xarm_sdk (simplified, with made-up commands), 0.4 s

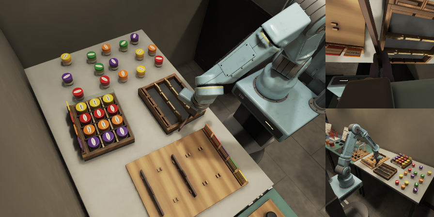R 495 -49 106, 1 -10 -99, 35 -93 10, 5. Base. Camera 911 247 861, -36 -41 -84, -83 54 9
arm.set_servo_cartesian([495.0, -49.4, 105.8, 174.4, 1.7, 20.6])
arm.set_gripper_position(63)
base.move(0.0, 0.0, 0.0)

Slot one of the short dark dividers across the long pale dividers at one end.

arm.set_servo_cartesian([484.5, -116.6, 102.0, 172.0, 0.1, 0.0])
arm.set_gripper_position(0)
